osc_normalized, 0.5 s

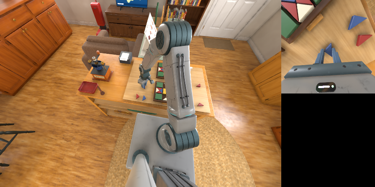R 466 221 38, -1 0 -100, -83 56 0, 26. Base. Camera -12 163 757, 47 9 -88, 19 -98 0

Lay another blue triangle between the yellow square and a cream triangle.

[0.047, -0.384, 0.216, 0.000, -0.003, 0.314, 0.64, 0.000, 0.000, 0.000]
